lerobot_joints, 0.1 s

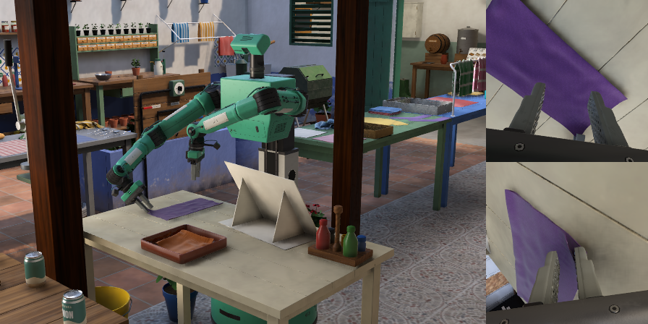R joints 60 21 -71 45 -69 81 -12, 681 -119 26, -30 66 -69, 29 -63 -72, 18. L joints 101 21 -116 105 94 -63 20, 528 31 169, 3 -5 -100, 88 47 0, 47. Torso joints 701. Base. Camera 2434 1944 887, -74 -63 -24, -65 76 -1
{"right_j1.pos": 59.8, "right_j2.pos": 20.9, "right_j3.pos": -70.6, "right_j4.pos": 45.0, "right_j5.pos": -68.7, "right_j6.pos": 81.1, "right_j7.pos": -11.8, "right_grip.pos": 16, "left_j1.pos": 101.5, "left_j2.pos": 20.7, "left_j3.pos": -116.2, "left_j4.pos": 105.4, "left_j5.pos": 93.7, "left_j6.pos": -62.7, "left_j7.pos": 19.8, "left_grip.pos": 43, "t1.pos": 700.6, "forward.pos": 0.0, "left.pos": 0.0, "turn_left.pos": 0.0}

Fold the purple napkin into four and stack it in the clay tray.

{"right_j1.pos": 60.3, "right_j2.pos": 20.9, "right_j3.pos": -70.5, "right_j4.pos": 43.6, "right_j5.pos": -68.5, "right_j6.pos": 82.1, "right_j7.pos": -12.8, "right_grip.pos": 19, "left_j1.pos": 101.5, "left_j2.pos": 20.6, "left_j3.pos": -116.3, "left_j4.pos": 105.3, "left_j5.pos": 93.7, "left_j6.pos": -62.6, "left_j7.pos": 19.8, "left_grip.pos": 43, "t1.pos": 700.7, "forward.pos": 0.0, "left.pos": 0.0, "turn_left.pos": 0.0}
